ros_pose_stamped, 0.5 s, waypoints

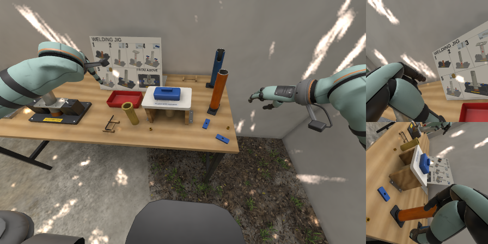R 478 -226 1042, 43 1 -90, 38 91 19, 24, tips 13 14 104, 13 65 105, 5 37 62. L 559 383 1093, 46 12 -88, -66 -62 -43, 59, tips 13 10 103, 13 -87 105, 5 -36 63. Base. Head 5 45. Camera 143 7 1352, 61 6 -79, 8 -100 -1
right_pose: {position: {x: 0.4779, y: -0.2257, z: 1.0419}, orientation: {x: 0.209, y: 0.953, z: 0.052, w: 0.214}}
right_gripper: {position: 0.0244}
right_thumb: {thumb_x: 0.0129, thumb_y: 0.0140, thumb_z: 0.1041}
right_index: {index_x: 0.0132, index_y: 0.0653, index_z: 0.1053}
right_middle: {middle_x: 0.0050, middle_y: 0.0366, middle_z: 0.0624}
left_pose: {position: {x: 0.5589, y: 0.3832, z: 1.0929}, orientation: {x: -0.880, y: 0.408, z: -0.187, w: 0.155}}
left_gripper: {position: 0.0595}
left_thumb: {thumb_x: 0.0125, thumb_y: 0.0104, thumb_z: 0.1032}
left_index: {index_x: 0.0125, index_y: -0.0869, index_z: 0.1045}
left_middle: {middle_x: 0.0053, middle_y: -0.0364, middle_z: 0.0629}
base: {forward: 0.0000, left: 0.0000, turn_left: 0.000}
head: {pan: 0.080, tilt: 0.780}

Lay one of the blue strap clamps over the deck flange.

right_pose: {position: {x: 0.4779, y: -0.2255, z: 1.0420}, orientation: {x: 0.209, y: 0.953, z: 0.051, w: 0.214}}
right_gripper: {position: 0.0243}
right_middle: {middle_x: 0.0050, middle_y: 0.0359, middle_z: 0.0625}
left_pose: {position: {x: 0.5589, y: 0.3834, z: 1.0928}, orientation: {x: -0.880, y: 0.409, z: -0.187, w: 0.155}}
left_gripper: {position: 0.0597}
left_thumb: {thumb_x: 0.0125, thumb_y: 0.0101, thumb_z: 0.1035}
left_index: {index_x: 0.0125, index_y: -0.0878, index_z: 0.1044}
left_middle: {middle_x: 0.0053, middle_y: -0.0368, middle_z: 0.0632}
base: {forward: 0.0000, left: -0.0236, turn_left: 0.000}
head: {pan: 0.078, tilt: 0.783}
